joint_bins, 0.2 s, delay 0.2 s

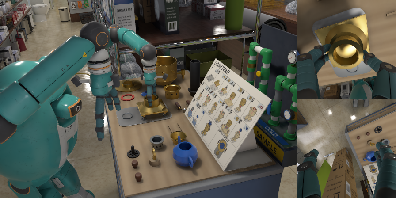R joints 109 80 -61 97 114 -115 -42, 410 -297 315, 0 0 -100, 0 100 0, 126, tips 0 -75 146, 12 74 147, -12 74 147. L joints 96 73 -80 107 -79 84 -34, 448 245 91, -1 0 -100, 2 -100 0, 62, tips 0 39 145, 12 -40 146, -12 -40 147. Torso joints 476. Base. Camera 644 -956 727, -15 87 -46, 99 14 -7

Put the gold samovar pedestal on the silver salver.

128 128 128 128 128 128 128 255 128 128 128 128 128 128 128 128 128 128 128 128 128 128 128 128 97 128 128 128 128 128 128 128 128 128 128 128 128 128
